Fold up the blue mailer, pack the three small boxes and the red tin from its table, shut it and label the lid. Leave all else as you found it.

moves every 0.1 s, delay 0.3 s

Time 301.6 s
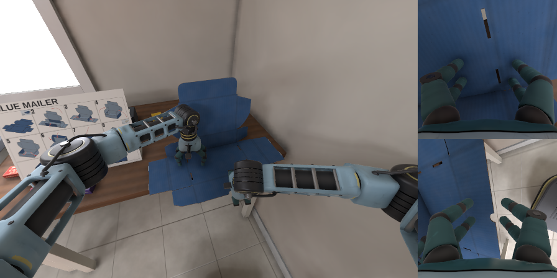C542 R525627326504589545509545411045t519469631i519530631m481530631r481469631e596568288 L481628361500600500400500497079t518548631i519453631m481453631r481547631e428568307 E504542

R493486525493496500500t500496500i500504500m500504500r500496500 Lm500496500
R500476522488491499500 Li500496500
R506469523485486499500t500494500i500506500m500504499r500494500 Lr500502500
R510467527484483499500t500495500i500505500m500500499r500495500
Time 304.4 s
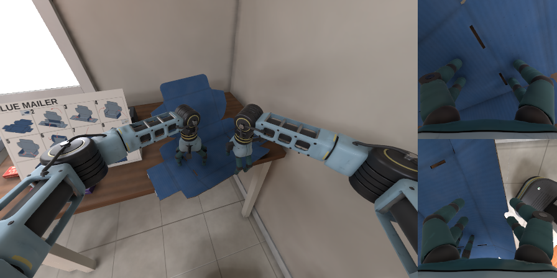C542 R527621352497600508528509405074t519455631i519545631m481545631r481456631e584563295 L481628360500600501400500496083t518550631i519451631m481451631r481547631e427568306 E504542

R498518501 L497511499t500499501i500505502m500501502r500505501
R498513501500501500500 L495504498
L494496498499501501500t500494500i500509500m500506500r500497500
Rt500499500m500498501 L492485497t500496500i500505500m500503500
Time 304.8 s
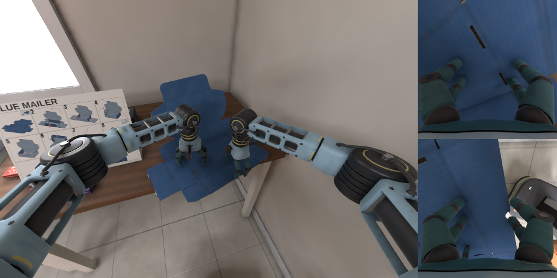C542 R527628352500600500529500404074t519455631i519545631m481547631r481455631e578566296 L481628360500600501400500496083t518550631i519451631m481451631r481547631e427568306 E504542

Rm500497501r500498501 L491472496m500502499r500498499
Rt500497501r500497501 L491458493t500497500i500501500m500503500r500497500
Rm500496501r500496501 L488452489t500496500i500507500m500506500r500494500
Rt500496501m500495501r500496501 L485454479498499499500t500498500i500501500m500503500r500497500
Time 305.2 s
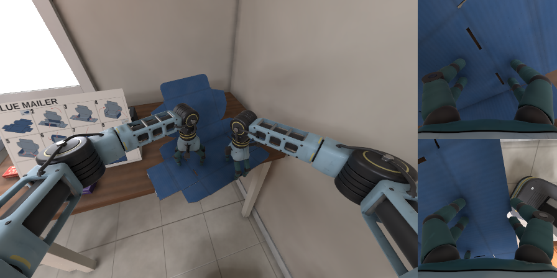C542 R527628352500600502528502404073t519457631i519545631m481548631r481457631e579566296 L480626360499600500400499497073t518546631i519456631m481454632r481546631e427567306 E504542

Rm500495500r500495500 L480461468496498497500t500496500i500507500m500506500r500493500
Rt500496500r500495500 L476475454494496494500t500501500i500498500m500499500r500501500
Rm500495500 L473489443492495492500t500501500
Rt500496500r500495500 L472499435490495491500
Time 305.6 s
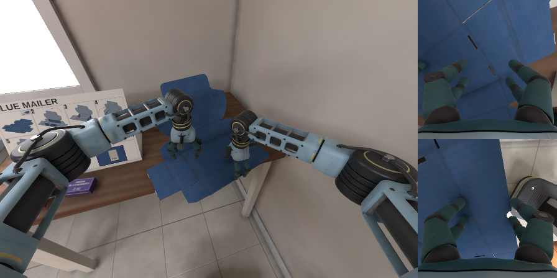C542 R527628352499600502528502404073t519456631i519545631m481548631r481456631e579566296 L477613356499600500400499497067t518543631i519459631m481458632r481542631e420561305 E504542

Rt500496500 L472504432490495490500
L472506430489494490500
L473506434490494490500
Rt500496500 L480504452492496493500
